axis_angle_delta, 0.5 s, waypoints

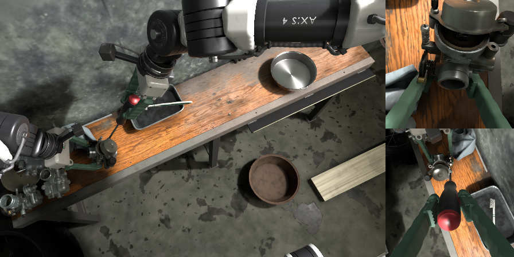R 754 148 237, 9 55 -83, 97 -22 -4, 26. L 762 322 27, -8 -34 -94, -98 22 0, 42. Camera 421 102 805, 35 -11 -93, -42 -91 -5

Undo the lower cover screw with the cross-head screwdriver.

right position: 0.0 -0.4 0.4; rotation: 0.13 0.50 -0.85 3.5; gripper: 0.0
left position: 0.0 0.0 -0.4; rotation: -0.38 0.39 -0.84 0.3; gripper: 3.3
